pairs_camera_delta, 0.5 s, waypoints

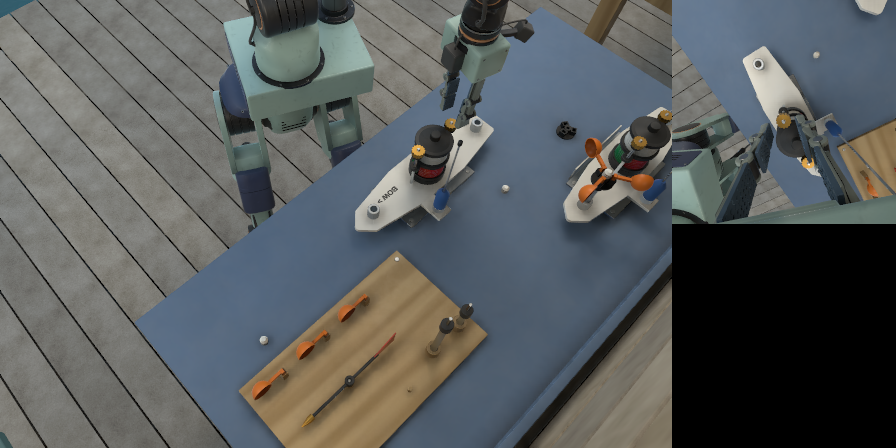R 221 -213 1018, 0 47 88, 48 77 -41, 37. Base. Camera 1004, 0 -47 -88

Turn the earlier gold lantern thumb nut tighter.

position x=+0 y=+4 z=+7 rotation rx=+0.0 ry=-2.8 rz=-5.2
